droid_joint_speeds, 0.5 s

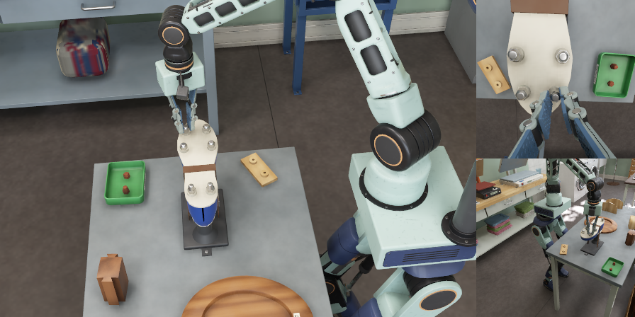R joints 56 32 38 96 -22 60 62, 479 -240 223, 1 0 -100, 96 29 1, 15. Torso joints 381. Base. Camera 447 863 1267, -6 -68 -73, -99 10 -2

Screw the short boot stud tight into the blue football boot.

[-0.33, -0.08, -0.45, -0.01, 0.26, -0.05, 1.81, 0.92, 0.001, 0.000, 0.000, 0.000]
